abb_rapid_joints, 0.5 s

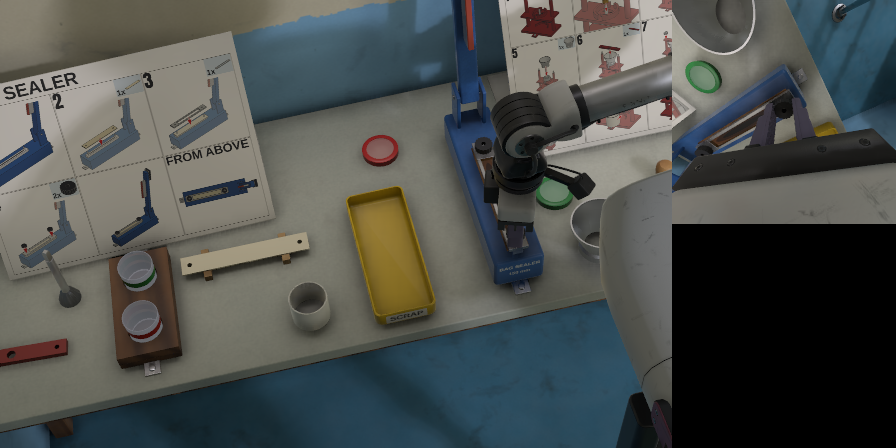R joints 39 97 -97 129 -89 80 -160, 575 162 95, 0 1 -100, -94 34 0, 24. Torso joints 656. Camera -313 453 1384, 60 -3 -80, -19 -98 -10
MoveAbsJ [38.5,97.2,-96.5,129.5,-88.7,80.0,-159.7], vmax, fine, tool0;
g_MoveTo 23.8;
Set_torso [656.2];

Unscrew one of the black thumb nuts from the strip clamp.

MoveAbsJ [38.5,97.2,-96.5,129.4,-88.7,80.0,-166.7], vmax, fine, tool0;
g_MoveTo 38.8;
